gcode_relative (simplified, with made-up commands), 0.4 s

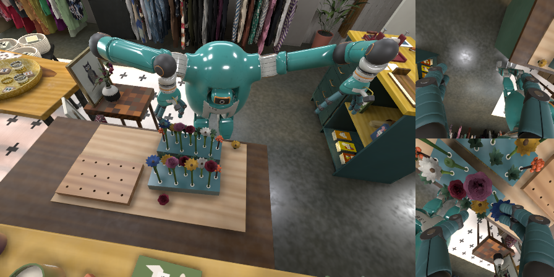R 368 -249 244, 2 -1 -100, 48 -88 2, 54, tips 0 -38 145, 12 34 144, -12 33 144. L 424 397 323, 0 0 -100, 0 -100 0, 126, tips 0 75 145, 12 -74 147, -12 -74 147. Base. Camera 924 -177 823, -61 9 -79, 9 100 5

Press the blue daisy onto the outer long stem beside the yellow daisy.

T1 G91 G1 X0.9 Y-2.1 Z20.2 A0.0 B0.0 C0.0 S60.9
T1 M100 (index) 0.0 2.4 2.1
T1 M100 (middle) 0.0 2.0 1.5
